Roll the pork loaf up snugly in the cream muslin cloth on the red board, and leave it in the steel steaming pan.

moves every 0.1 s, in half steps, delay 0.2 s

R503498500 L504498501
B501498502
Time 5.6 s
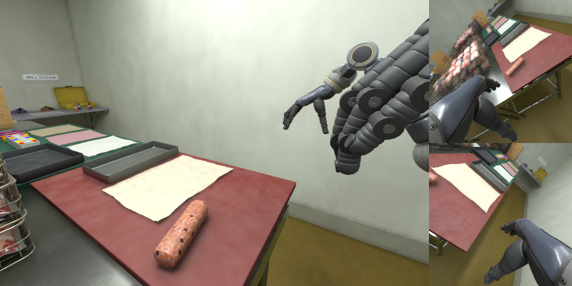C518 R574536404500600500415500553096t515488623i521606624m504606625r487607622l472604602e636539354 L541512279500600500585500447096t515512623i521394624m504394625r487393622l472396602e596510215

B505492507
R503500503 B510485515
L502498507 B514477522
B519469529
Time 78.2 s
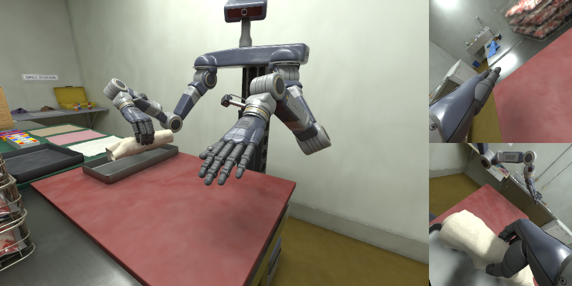C518 R434554430512599491581485443048t518502624i521565626m503564626r487562622l472559610e445549494 L511550350491599487557516581029t556396574i527357597m504347602r482356598l460377585e586547412

R503500503500498500500
hold
hold
hold
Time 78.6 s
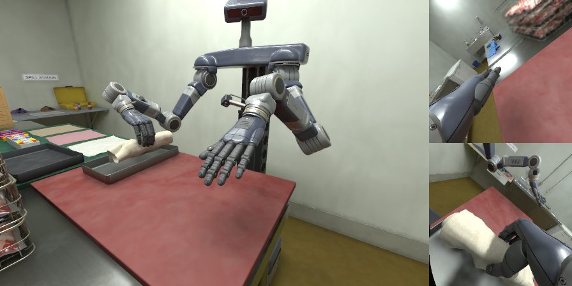C518 R434557433514599492584484448048t518502624i521565626m503564626r487562622l472559610e443549498 L511550350491599487557516581029t556396574i527357597m504347602r482356598l460377585e586547412

hold
hold
hold
hold
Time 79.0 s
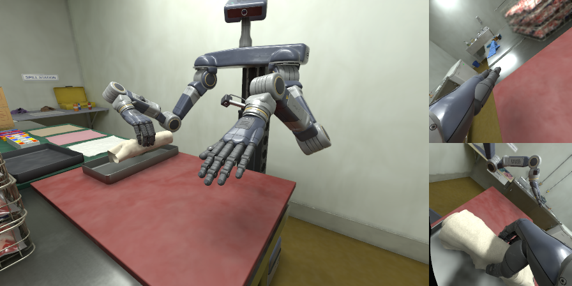C518 R434557432514599492584484448048t518502624i521565626m503564626r487562622l472559610e443549498 L511550350491599487557516581029t556396574i527357597m504347602r482356598l460377585e586547412

hold
hold
hold
hold
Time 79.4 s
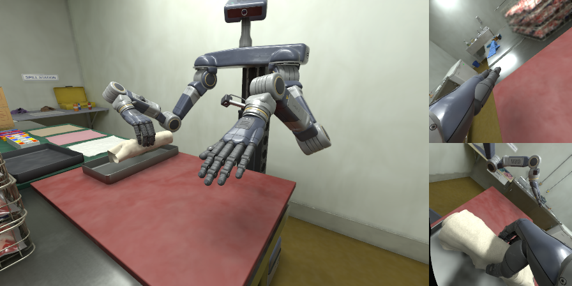C518 R434557432514599492584484448048t518502624i521565626m503564626r487562622l472559610e443549498 L511550350491599487557516581029t556396574i527357597m504347602r482356598l460377585e586547412

hold
hold
R488512511e491498514
R475528518500500503500e483498530
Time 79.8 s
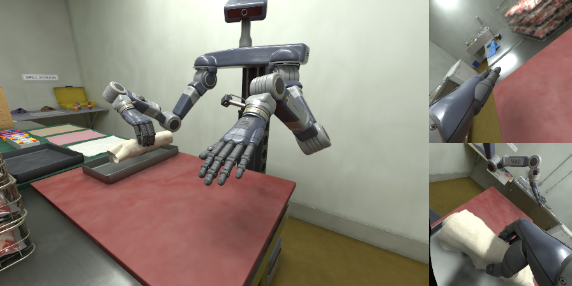C518 R434557432514599492584484448048t518502624i521565626m503564626r487562622l472559610e443549498 L511550350491599487557516581029t556396574i527357597m504347602r482356598l460377585e586547412

R466538522e478498536
R465540523e475496539
R464538525e475492539
R468536523e478488536
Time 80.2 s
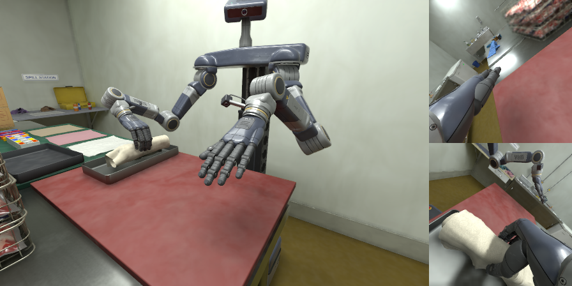C518 R428564436513599492584485448048t518502624i521565626m503564626r487562622l472559610e440549503 L511550350491599487557516581029t556396574i527357597m504347602r482356598l460377585e586547412

R477530518499500502500e486492523
R487524513r501496499
R495512506t498517500i500497499m501502500r501504500l499507501
Rt498509500i500512500m501515500r500518500l498520502
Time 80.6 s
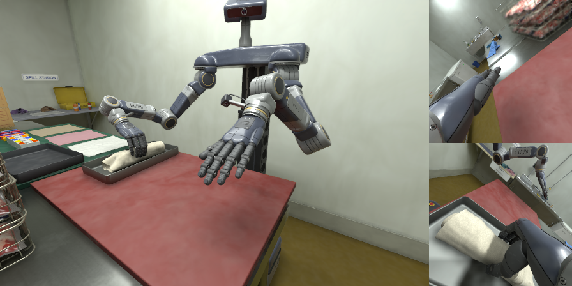C518 R422572440512599492584485448048t518502624i521565626m503564626r487562622l472559610e436548511 L511550350491599487557516581029t556396574i527357597m504347602r482356598l460377585e586547412

Rt497503500i500522499m500524499r500523500l500524500
Rt499498500i500520499l500519498
Rm500511500r500512499l502511498
Ri500504500m500504500
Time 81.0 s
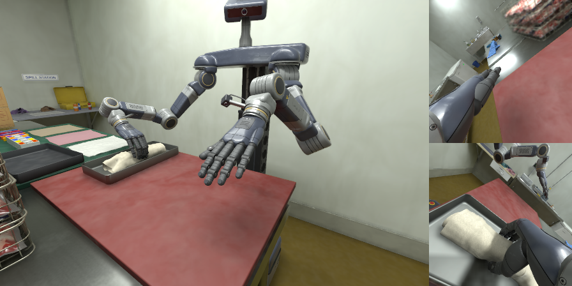C518 R421573440512599492584485448060t515507624i521582626m504583625r487582623l471581611e436548511 L511550350491599487557516581029t556396574i527357597m504347602r482356598l460377585e586547412

Rl501504499
Rl500503499
Ri500499500
hold
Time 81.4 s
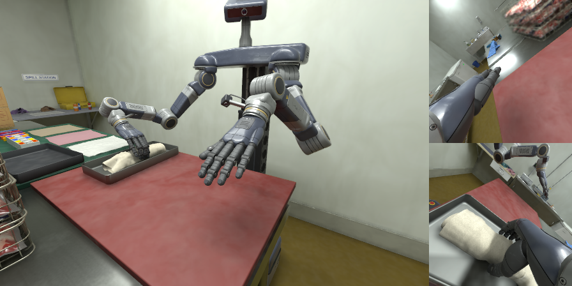C518 R421573440512599492584486448071t515504624i521590626m504590625r487590622l473590609e436548511 L511550350491599487557516581029t556396574i527357597m504347602r482356598l460377585e586547412

hold
hold
hold
R503498500
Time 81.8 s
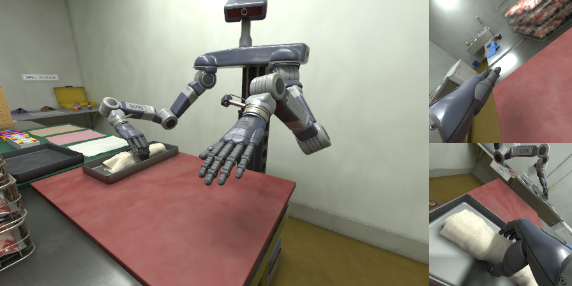C518 R421573440512599492584486448070t515504624i521589626m504590625r487590622l472591608e436548511 L511550350491599487557516581029t556396574i527357597m504347602r482356598l460377585e586547412

hold
hold
hold
R502474501t500497500i500503500m500503500r500503500l500503499
R503448503e479478501
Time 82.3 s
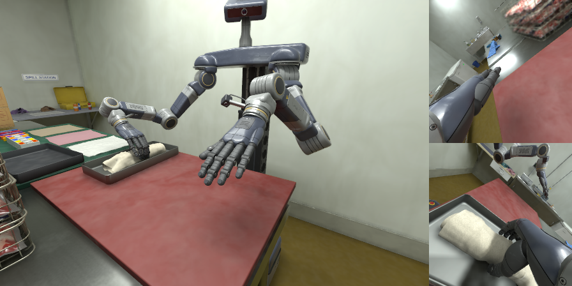C518 R421572440512599492584486448070t515504624i521589626m504590625r487590622l472591608e436548511 L511550350491599487557516581029t556396574i527357597m504347602r482356598l460377585e586547412

R503426505500502500500e466466513
R505418512501506498500t500497500i500503500m500503500r501503500l500502499e460460526
R518422528503516497500t500498500m500502500e466470550
R531432544503526497500e478484570
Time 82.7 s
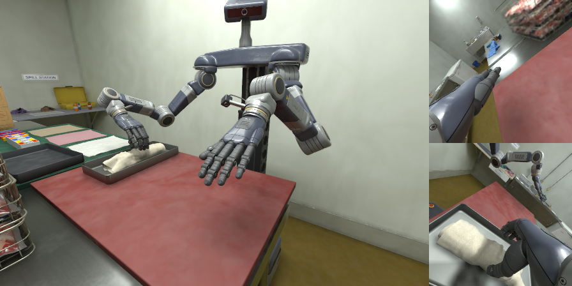C518 R422560440512599492584486447076t515501624i521592626m504592625r487593622l472594607e432544512 L511550350491599487557516581029t556396574i527357597m504347602r482356598l460377585e586547412

R539444556503532497500e492496582
R543456561504536495500e504508576
R544462560505536494500e516518562
R541462557505536497500e515512557
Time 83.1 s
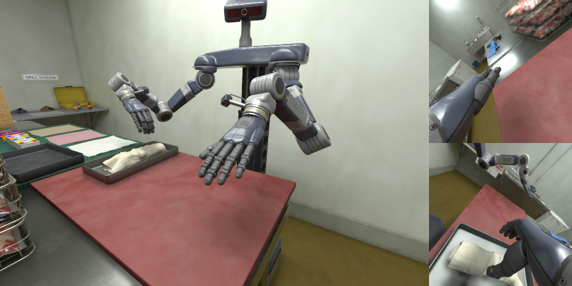C518 R427548448512599492573486434080t515499624i521594626m504594625r488595622l473593608e427540526 L511550350491599487557516581029t556396574i527357597m504347602r482356598l460377585e586547412

R534468547505530497500e508498553
R525476536503522497500e506496539
R513486522501512498500
hold
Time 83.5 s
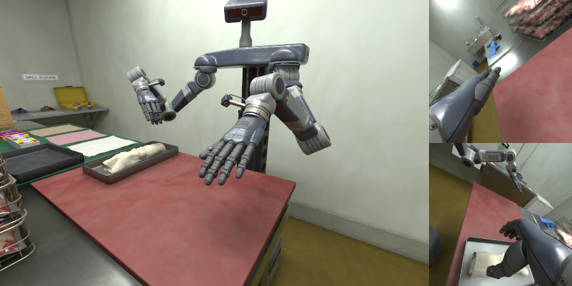C518 R436540460512599492553487416080t515499624i521594626m504594625r488595622l473593608e430542540 L511550350491599487557516581029t556396574i527357597m504347602r482356598l460377585e586547411

hold
hold
hold
hold
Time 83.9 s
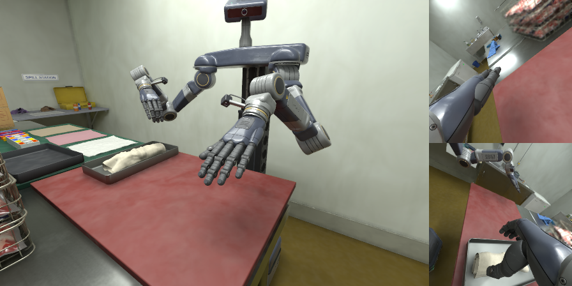C518 R437539463513599492549487414080t515499624i521594626m504594625r488595622l473593608e431543543 L511550350491599487557516581029t556396574i527357597m504347602r482356598l460377585e586547412

hold
hold
hold
hold
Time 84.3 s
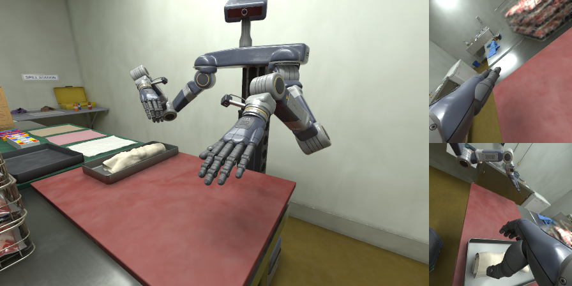C518 R437539463513599492549487414080t515499624i521594626m504594625r488595622l473593608e431543542 L511550350491599487557516581029t556396574i527357597m504347602r482356598l460377585e586547412

hold
hold
hold
hold
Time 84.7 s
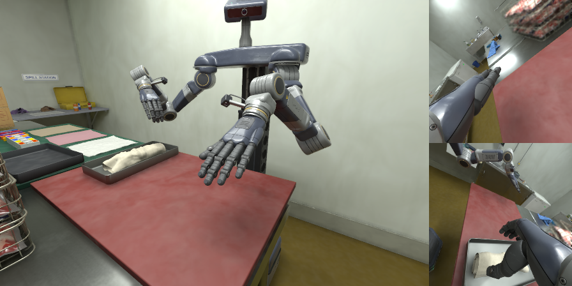C518 R437539463513599492549487414080t515499624i521594626m504594625r488595622l473593608e431543542 L511550350491599487557516581029t556396574i527357597m504347602r482356598l460377585e586547412

done
